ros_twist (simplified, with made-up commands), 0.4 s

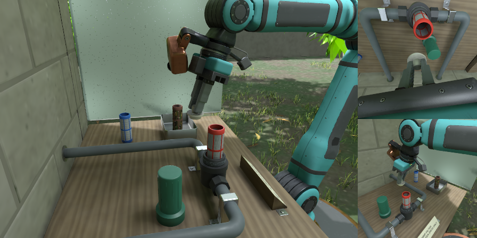R 478 17 254, 33 2 -94, -7 100 -1, 16. Camera 718 520 452, -33 -86 -38, -93 36 0

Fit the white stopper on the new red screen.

twist: {linear: {x: -0.085, y: 0.039, z: -0.034}, angular: {x: 0.00, y: 0.00, z: 0.05}}
gripper: {position: 0.000}
